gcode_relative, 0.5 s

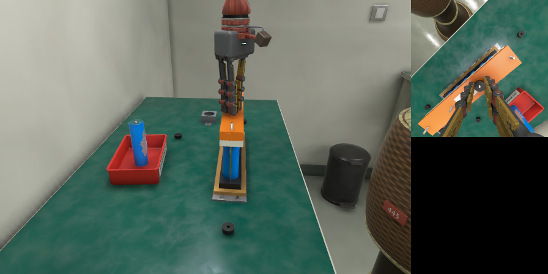R 512 -256 200, -1 0 -100, 85 52 -1, 23. Base. Camera 725 379 444, -19 -87 -45, -98 22 -1

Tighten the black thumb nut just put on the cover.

G91 G1 X0.0 Y0.3 Z-0.2 A-0.4 B-0.4 C-60.1 S14.0
